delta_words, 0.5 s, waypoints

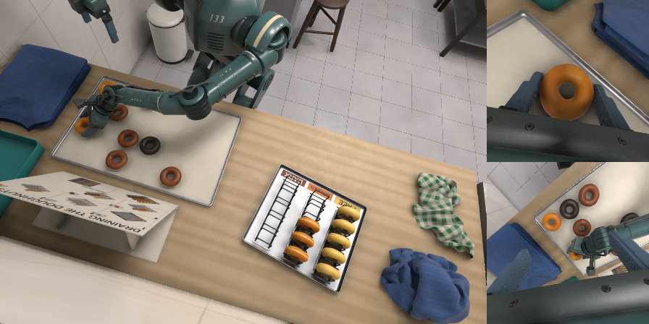R -370 631 708, 0 100 0, 78 0 -62, 110. L -504 936 550, -71 68 -20, -28 -1 96, 70. Base. Camera 1738, 8 91 41, 100 -9 0

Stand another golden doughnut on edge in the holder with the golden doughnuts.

L right 16 up 59 near 8 tipaway 3 ccw 3 close 1 B500500500
